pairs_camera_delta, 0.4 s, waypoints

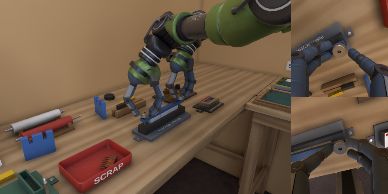R 120 -10 790, 0 93 38, 81 -22 54, 25, tips 0 -21 144, 12 21 146, -12 21 146. L -2 40 663, 1 92 38, -97 10 -22, 30, tips 0 24 145, 12 -23 147, -12 -23 147. Base. Camera 368, 0 -93 -37

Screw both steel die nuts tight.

R: position x=+0 y=+0 z=+0 rotation rx=-0.2 ry=-54.2 rz=-22.1 grip=+3 thumb thumb_x=+0 thumb_y=-2 thumb_z=+1 index index_x=+0 index_y=+0 index_z=+0 middle middle_x=+0 middle_y=+1 middle_z=+1 | L: position x=+0 y=+0 z=-1 rotation rx=-0.7 ry=-58.4 rz=-23.6 grip=+1 thumb thumb_x=+0 thumb_y=+0 thumb_z=+0 index index_x=+0 index_y=+0 index_z=+0 middle middle_x=+0 middle_y=+0 middle_z=+0 | base forward=+0 left=+0 turn_left=+0.0
